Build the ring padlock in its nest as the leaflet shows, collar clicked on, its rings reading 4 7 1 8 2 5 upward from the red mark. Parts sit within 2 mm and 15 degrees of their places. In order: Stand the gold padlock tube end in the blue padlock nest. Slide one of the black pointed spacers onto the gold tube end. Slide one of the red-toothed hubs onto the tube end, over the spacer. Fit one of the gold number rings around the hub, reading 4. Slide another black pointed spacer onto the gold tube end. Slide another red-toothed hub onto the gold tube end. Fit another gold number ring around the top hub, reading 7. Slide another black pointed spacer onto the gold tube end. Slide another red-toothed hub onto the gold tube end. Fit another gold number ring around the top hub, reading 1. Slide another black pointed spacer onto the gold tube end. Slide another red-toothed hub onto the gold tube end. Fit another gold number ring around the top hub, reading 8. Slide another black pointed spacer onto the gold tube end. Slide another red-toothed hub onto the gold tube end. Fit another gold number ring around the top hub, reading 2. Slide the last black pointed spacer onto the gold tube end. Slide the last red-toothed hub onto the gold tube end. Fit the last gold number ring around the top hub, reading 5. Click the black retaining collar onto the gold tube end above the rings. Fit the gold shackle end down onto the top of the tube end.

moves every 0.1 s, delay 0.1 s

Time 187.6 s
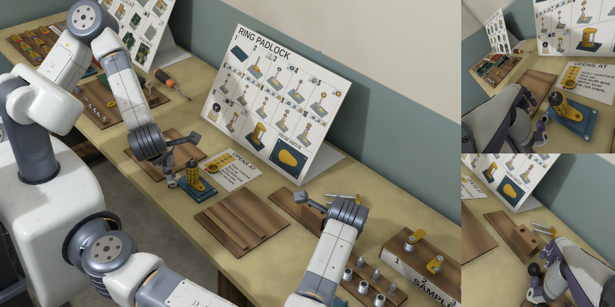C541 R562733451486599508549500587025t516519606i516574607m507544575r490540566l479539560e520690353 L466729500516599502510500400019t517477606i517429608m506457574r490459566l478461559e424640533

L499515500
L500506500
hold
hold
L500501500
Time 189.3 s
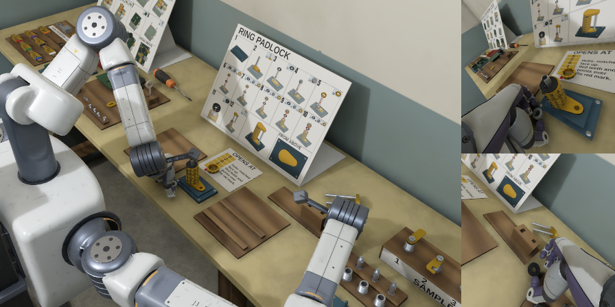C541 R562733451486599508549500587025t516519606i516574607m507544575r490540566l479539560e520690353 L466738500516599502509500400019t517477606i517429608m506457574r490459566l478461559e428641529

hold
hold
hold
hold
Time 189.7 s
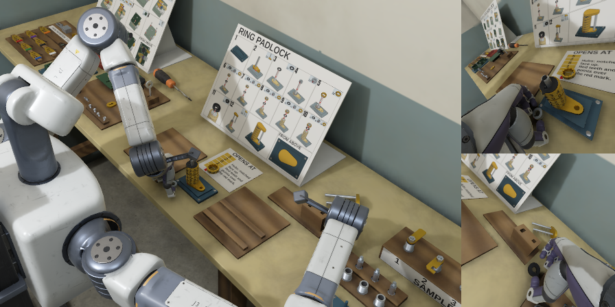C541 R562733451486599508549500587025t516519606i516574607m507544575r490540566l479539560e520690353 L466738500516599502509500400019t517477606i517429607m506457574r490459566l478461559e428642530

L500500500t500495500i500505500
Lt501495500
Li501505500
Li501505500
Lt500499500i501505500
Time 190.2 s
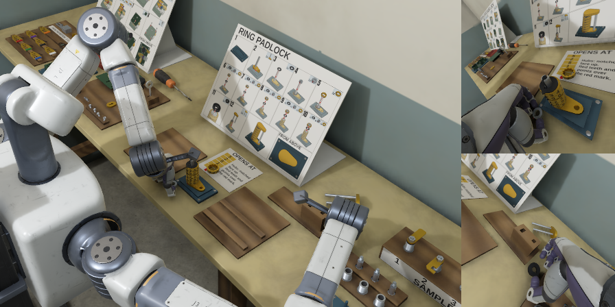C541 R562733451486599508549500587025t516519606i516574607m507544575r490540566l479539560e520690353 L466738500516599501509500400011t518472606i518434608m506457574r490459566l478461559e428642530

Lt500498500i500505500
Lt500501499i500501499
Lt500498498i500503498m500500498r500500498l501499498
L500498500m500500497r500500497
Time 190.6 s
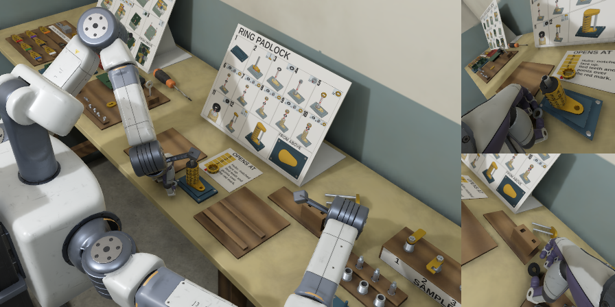C541 R562733451486599508549500587025t516519606i516574607m507544575r490540566l479539560e520690353 L466738500516599501509500400011t518472606i518437608m506457574r490459566l478461559e428642530

L500492500t500495499i501504498m500500497l501499497
L501483500i501505498m500500497r500500497
L504472501500498500500t500498500i501504499m500500497r500500497l500500498
L508464502500496500500t500499500i500503500m500500497l500500498
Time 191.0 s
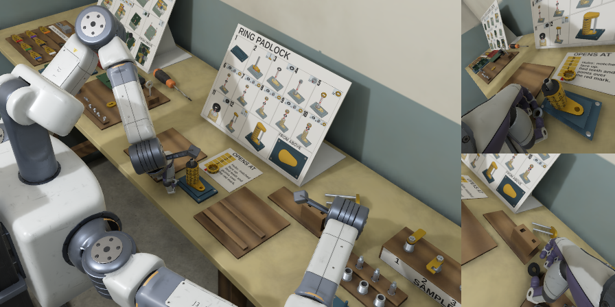C541 R562733451486599508549500587025t516519606i516574607m507544575r490540566l479539560e520690353 L466735500516599501509500400009t518471606i518437607m507456570r490459563l479460556e426641530

L513456503500494500500t500499499r499499498
L517453504500492500500i500502499
L519456505500491501500
L517467505500491500500
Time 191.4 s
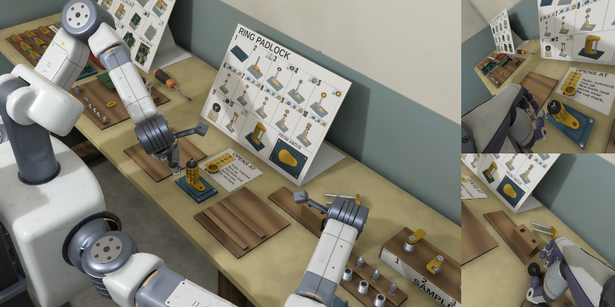C541 R562733451486599508549500587025t516519606i516574607m507544575r490540566l479539560e520690353 L470719501516599502517500401009t518471607i518437608m507456568r490459560l479460554e420635530

L512490503500494500500
L506508501
L502512500
L500506501
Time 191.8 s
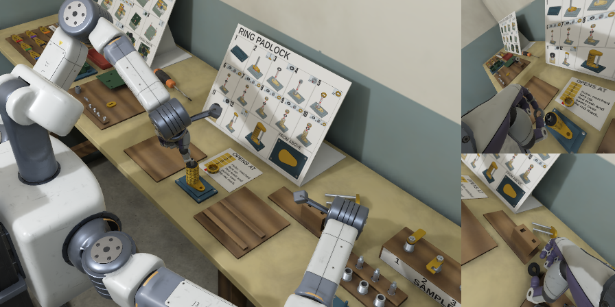C541 R562733451486599508549500587025t516519606i516574607m507544575r490540566l479539560e520690353 L475713502515599503525499403009t518471606i518437608m507457567r490459560l479460554e421635529

hold
hold
hold
L502500499498501500500
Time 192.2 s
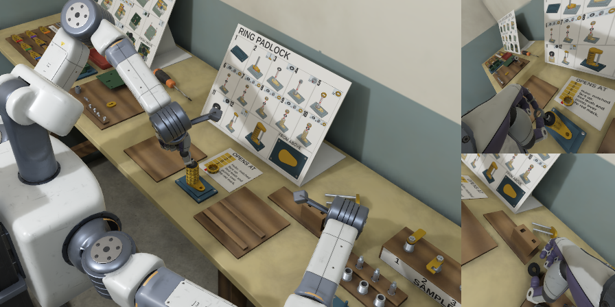C541 R562733451486599508549500587025t516519606i516574607m507544575r490540566l479539560e520690353 L475714502515599503525500403009t518471606i518437608m507457567r490459560l479460554e421635529

L504501499495502500500
L505501499493503500500
L505501499492503500500
L505501498491503500500
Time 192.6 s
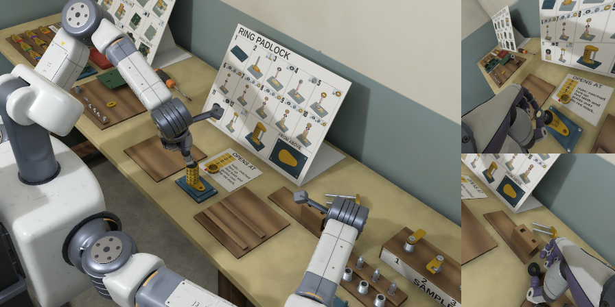C541 R562733451486599508549500587025t516519606i516574607m507544575r490540566l479539560e520690353 L477714502515599495522492403009t518471606i518437608m507457567r490459560l479460554e420637532

L505502498491503500500
L504503499494503500500
L502504500
L501504500
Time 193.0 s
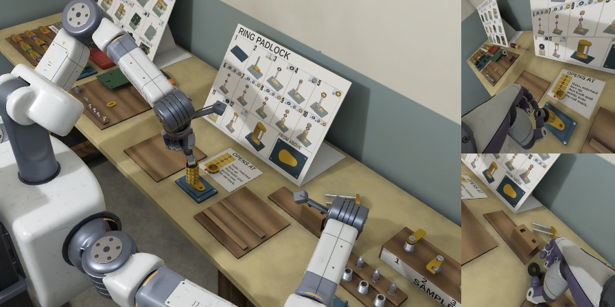C541 R562733451486599508549500587025t516519606i516574607m507544575r490540566l479539560e520690353 L478715501515598486519484403009t518471606i518437608m507457567r490459560l479460554e419639536

L500504500
L500504500e500498499
L500504500
L500504500
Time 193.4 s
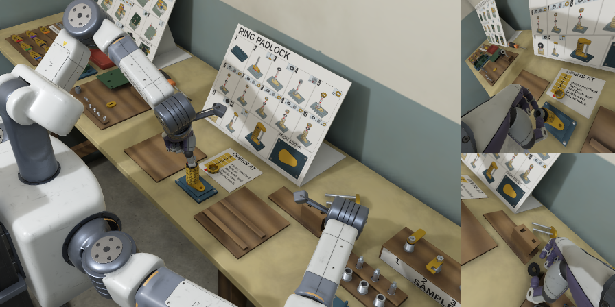C541 R562733451486599508549500587025t516519606i516574607m507544575r490540566l479539560e520690353 L479716501515598486518484403009t518471606i518437608m507457567r490458560l478460554e420639536

L500504500
L500503500
Lt500498499i501503499m500500501r500500501
hold
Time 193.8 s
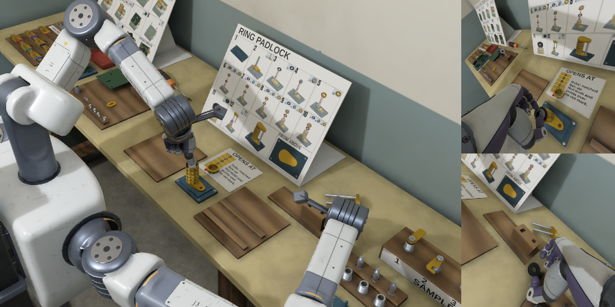C541 R562733451486599508549500587025t516519606i516574607m507544575r490540566l479539560e520690353 L478718501515598486518484403008t517470606i518438608m507456568r490458560l478460554e420640536

hold
Li500503499
Lt500498500i500503500m500500499r500500499
hold
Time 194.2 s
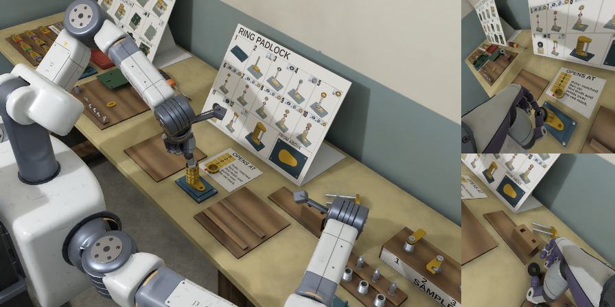C541 R562733451486599508549500587025t516519606i516574607m507544575r490540566l478539560e520690353 L478718501515598486518484403005t518468605i518440607m507456568r490459561l478460554e420640536

Lt500498499i500503499m500499498r500500498l500499499
Lt500498499
Lt500501500i500500499m500500501r499500500l501500501
Lt500506502i499494500m499501505r500501504l502501504
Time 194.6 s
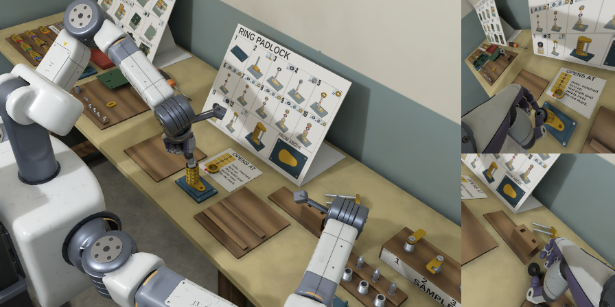C541 R562733451486599508549500587025t516519606i516574607m507544575r490540566l478539560e520690353 L478718501515598486518484403005t517467606i518440608m507455567r490459560l477459553e420640536

Lt500508501i499490500m499501507r500501506l502501506
Lt499508502r500501505
Lt499504499r500500502l500500502
Lr500500501
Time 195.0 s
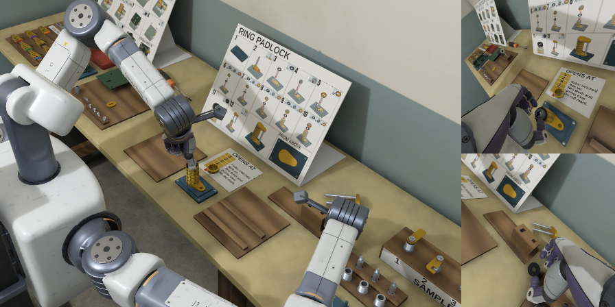C541 R562733451486599508549500587025t516519606i516574607m507544575r490540566l479539560e520690353 L479718501515598486518484403017t517476607i517431608m506457574r490460566l479461559e420640536

Lt500500499
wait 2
L500498500t500503500i499496500
L500489500
L501480501
L504474505500501500500
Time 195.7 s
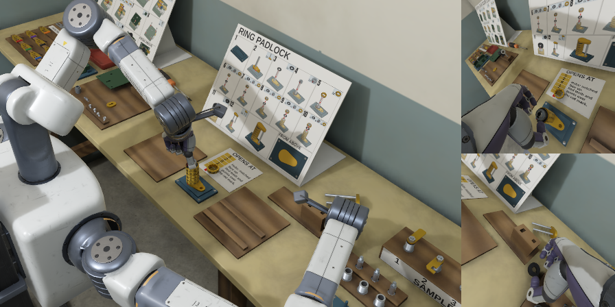C541 R562733451486599508549500587025t516519606i516574607m507544575r490540566l479539560e520690353 L479714501515598486518484403023t517479606i516426608m506456574r490460566l478461559e419638536

L508474509500503500500
L511483512503509500500
L512494512505516499500
L515506515507522498500
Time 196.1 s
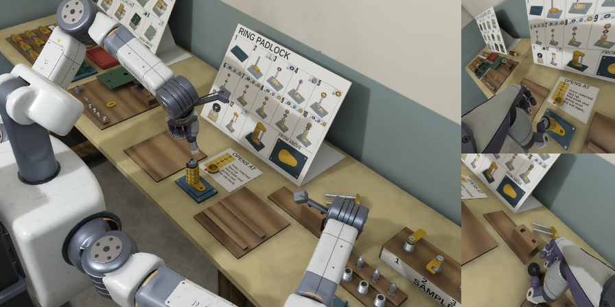C541 R562733451486599508549500587025t516519606i516574607m507544575r490540566l479539560e520690353 L482707505513598488507487401023t517480606i516426608m506456574r490460566l478461559e416638537

L518512519507525497500e495508512
L517517519507525497500
L514520516507522497500
L511525512505516497500
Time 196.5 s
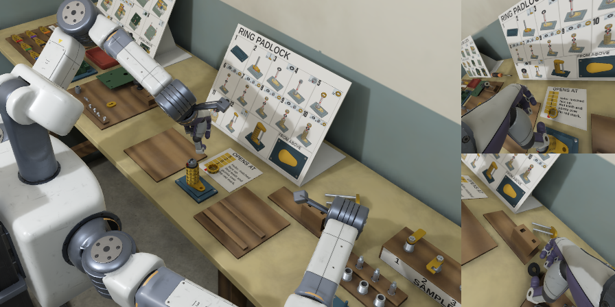C541 R562733451486599508549500587025t516519606i516574607m507544575r490540566l479539560e520690353 L489713512514599493475496403023t517480606i516426608m506456574r490460566l478461559e415641542

L510531510503509498500
L507535508501504499500
L504536505e512515504
L502531502e511512502
